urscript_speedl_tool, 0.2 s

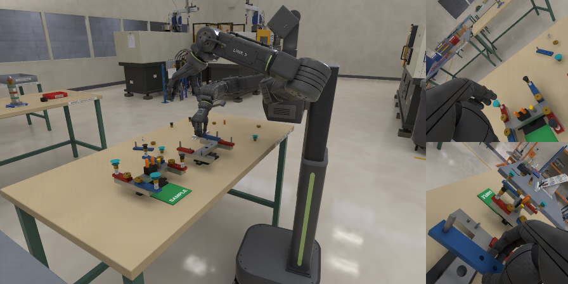R -49 398 1141, 4 100 -2, -50 0 -87, 19, tips 12 23 104, 19 54 105, 5 55 105, -9 35 47, -18 35 42. L -92 172 856, 0 100 0, 93 0 -37, 81, tips 13 10 103, 18 -89 104, 3 -89 105, -11 -90 102, -24 -88 86. Base. Camera 521, 0 36 93, 100 0 0

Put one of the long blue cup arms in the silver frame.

speedl(in_tool([0.119, 0.195, 0.000, 0.00, 0.02, 0.10]), a=5) # right
rq_move(244) # right
set_thumb([0.000, 0.000, 0.000]) # right
set_index([0.000, 0.000, 0.000]) # right
set_middle([0.000, 0.000, 0.000]) # right
set_ring([0.000, 0.000, 0.000]) # right
set_little([0.000, 0.000, 0.000]) # right
speedl(in_tool([0.000, 0.000, 0.000, 0.00, 0.00, 0.00]), a=5) # left
rq_move(0) # left
set_thumb([0.000, 0.000, 0.000]) # left
set_index([0.000, 0.000, 0.000]) # left
set_middle([0.000, 0.000, 0.000]) # left
set_ring([0.000, 0.000, 0.000]) # left
set_little([0.000, 0.000, 0.000]) # left
set_base([0.000, 0.000, 0.00])
